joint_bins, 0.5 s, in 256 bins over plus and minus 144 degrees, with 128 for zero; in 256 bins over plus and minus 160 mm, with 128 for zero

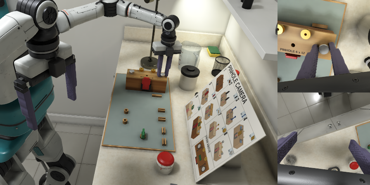R joints 132 48 -87 114 -49 108 -90, 312 -195 332, 0 0 -100, 29 96 0, 128. L joints 104 55 -108 71 99 -87 -47, 533 430 104, -1 0 -100, 88 48 0, 28. Torso joints 363. Base. Camera 612 -649 789, -14 79 -60, 97 23 8

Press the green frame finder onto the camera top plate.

128 128 128 128 128 128 128 255 131 128 126 128 130 127 128 73 127 128 128 128
